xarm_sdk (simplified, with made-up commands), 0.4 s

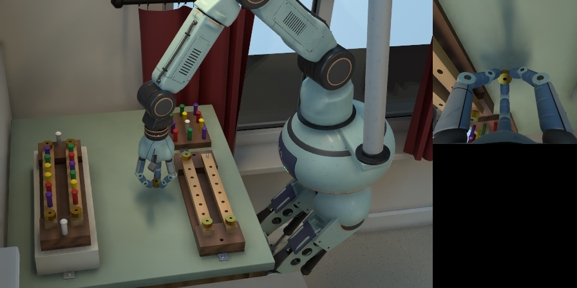R 451 135 43, 0 0 -100, 71 -70 0, 20, tips 0 -17 145, 15 9 145, -16 9 146. Base. Camera 659 1476 1155, -21 -78 -59, -97 22 5
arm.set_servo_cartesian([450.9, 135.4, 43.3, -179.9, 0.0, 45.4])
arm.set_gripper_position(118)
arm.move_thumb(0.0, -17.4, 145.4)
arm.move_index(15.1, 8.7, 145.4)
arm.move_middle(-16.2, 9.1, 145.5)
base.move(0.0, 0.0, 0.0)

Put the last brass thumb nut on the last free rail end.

arm.set_servo_cartesian([396.0, 109.7, 83.9, -180.2, 0.2, 59.2])
arm.set_gripper_position(29)
arm.move_thumb(0.0, -9.7, 142.3)
arm.move_index(4.4, 3.5, 140.3)
arm.move_middle(-5.8, 3.6, 140.3)
base.move(-0.2, 0.0, 0.0)
